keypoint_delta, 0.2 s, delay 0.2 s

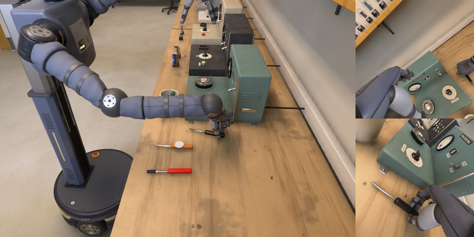R 153 638 746, 16 99 -6, 34 0 94, 14, tips 15 33 125, 24 61 125, 6 61 125, -10 40 66, -21 39 59. L 72 275 963, 0 100 0, -100 0 8, 96, tips 15 12 123, 21 -106 124, 4 -106 125, -13 -107 122, -28 -104 102. Camera 655, -1 60 80, 100 1 0

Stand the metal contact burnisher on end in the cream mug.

R495472504509499509500500484t503529488i498487495m499485494r500500495l501501496 L500500500
